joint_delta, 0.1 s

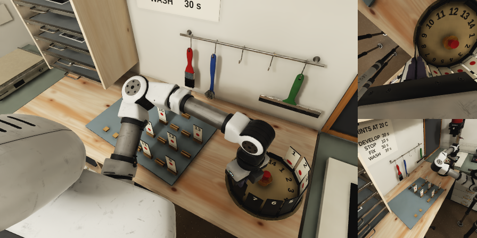R joints -12 114 74 119 62 92 -158, 470 -311 202, 1 0 -100, 74 -67 1, 2. Torso joints 645. Base. Camera 119 -261 844, 63 25 -74, 31 -95 -5

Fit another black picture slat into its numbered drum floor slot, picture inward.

R502498506504504495497498 B500500500
